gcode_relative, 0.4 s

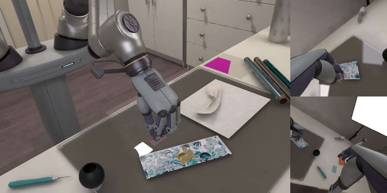R 565 -186 264, 0 0 -100, 99 -12 0, 106, tips 16 -12 136, 28 115 137, 6 116 138, -18 116 134. L 737 98 71, -2 -1 -100, -99 -17 2, 0, tips 16 -41 138, 23 -55 138, 5 -53 138, -12 -53 134. Camera 1111 -147 474, -72 43 -55, 55 83 -8

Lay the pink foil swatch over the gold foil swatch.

T1 G91 G1 X0.0 Y0.1 Z0.0
T2 G91 G1 X47.9 Y38.4 Z-20.0 A-0.1 B-0.2 C-3.8 S0.0
